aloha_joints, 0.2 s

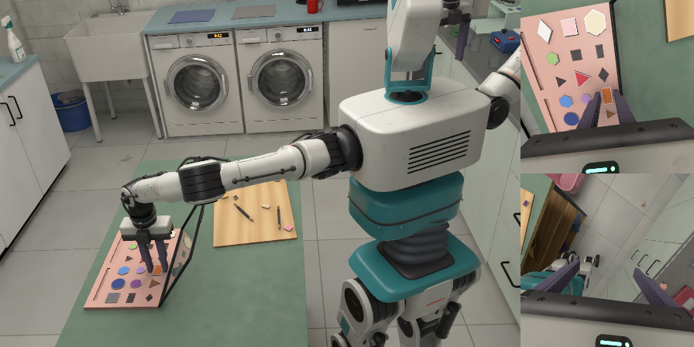R joints -2 131 36 106 -41 102 -144, 315 -307 392, 0 0 -100, 0 -100 0, 128. L joints 46 108 -77 87 106 -62 -48, 235 664 24, 0 0 -100, -42 -91 0, 29. Torso joints 396. Base. Camera -816 691 963, 79 -27 -55, -37 -92 -8
[0.802, 1.889, -1.340, 1.525, 1.848, -1.085, -0.842, 0.23, -0.034, 2.281, 0.624, 1.855, -0.708, 1.787, -2.508, 1.00, 0.396, 0.000, 0.000, 0.000]

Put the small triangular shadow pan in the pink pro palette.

[0.805, 1.894, -1.309, 1.534, 1.840, -1.117, -0.828, 0.23, -0.034, 2.281, 0.624, 1.855, -0.708, 1.788, -2.508, 1.00, 0.396, 0.000, 0.000, 0.000]
